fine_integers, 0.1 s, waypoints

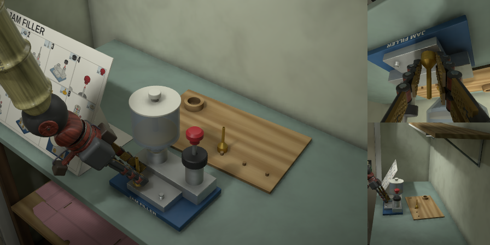R 616 8 67, 59 -8 -80, 12 99 -1, 25. Camera 282 -686 810, 44 66 -62, 83 -55 0
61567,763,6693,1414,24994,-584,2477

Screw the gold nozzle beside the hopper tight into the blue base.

61360,1137,6690,5336,24609,-1715,1817
